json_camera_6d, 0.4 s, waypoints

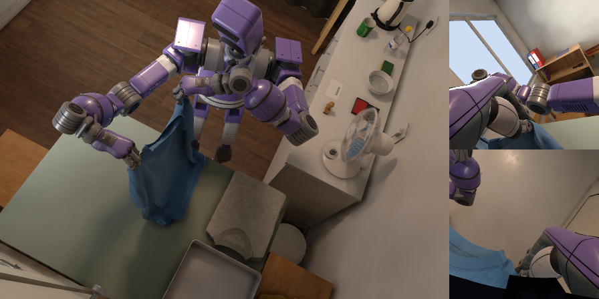R -262 33 1087, 34 58 74, 83 18 -52, 0, tips 14 39 125, 22 48 125, 6 49 127, -12 47 122. L -144 -177 1199, -53 35 77, 84 17 51, 0, tips 16 -40 125, 21 -51 126, 5 -51 126, -13 -47 122. Base. Camera 2426, 16 -39 -91
{"right": {"position": [-0.262, 0.033, 1.087], "rotation": [0.434, -0.797, 0.419, 0.833, 0.178, -0.523], "gripper": 0.000, "thumb": [0.014, 0.039, 0.125], "index": [0.022, 0.048, 0.125], "middle": [0.006, 0.049, 0.127], "ring": [-0.012, 0.047, 0.122]}, "left": {"position": [-0.144, -0.177, 1.199], "rotation": [-0.042, -0.922, 0.385, 0.844, 0.173, 0.507], "gripper": 0.000, "thumb": [0.016, -0.040, 0.125], "index": [0.021, -0.051, 0.126], "middle": [0.005, -0.051, 0.126], "ring": [-0.013, -0.047, 0.122]}, "base": [0.000, 0.000, 0.000]}

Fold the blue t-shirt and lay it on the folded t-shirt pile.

{"right": {"position": [-0.296, 0.034, 1.117], "rotation": [0.434, -0.797, 0.419, 0.844, 0.198, -0.498], "gripper": 0.000, "thumb": [0.020, 0.077, 0.105], "index": [0.019, 0.029, 0.115], "middle": [0.005, 0.036, 0.119], "ring": [-0.012, 0.047, 0.122]}, "left": {"position": [-0.179, -0.176, 1.229], "rotation": [-0.055, -0.922, 0.384, 0.829, 0.172, 0.531], "gripper": 0.000, "thumb": [0.020, -0.076, 0.105], "index": [0.019, -0.028, 0.114], "middle": [0.005, -0.040, 0.119], "ring": [-0.013, -0.048, 0.121]}, "base": [0.000, 0.000, 0.000]}
